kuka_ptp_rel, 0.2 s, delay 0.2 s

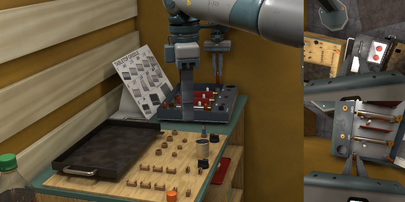R joints 63 106 -85 84 -80 70 -96, 275 -817 982, 0 0 -100, 95 -31 0, 15. L joints 113 56 -98 110 106 -97 54, 542 327 1199, 0 0 -100, 0 100 0, 28. Torso joints 796. Base. Camera 629 1234 1528, -1 -95 -31, -100 3 -6

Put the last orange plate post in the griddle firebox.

R: PTP_REL {A1 -0.03, A2 -0.05, A3 0.03, A4 -0.01, A5 -0.01, A6 0.00, A7 0.04}
R: GRIP(0.0)
